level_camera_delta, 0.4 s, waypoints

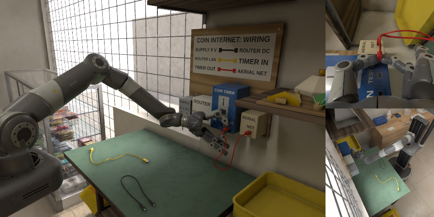R 282 350 909, 93 7 -36, -6 100 4, 5, tips 0 -16 157, 30 99 175, 0 12 160, -30 95 176. Camera 1384, 0 27 96, 100 0 0

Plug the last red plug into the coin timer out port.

R500500500500500500495t500518488i500500500m500471480r500500500
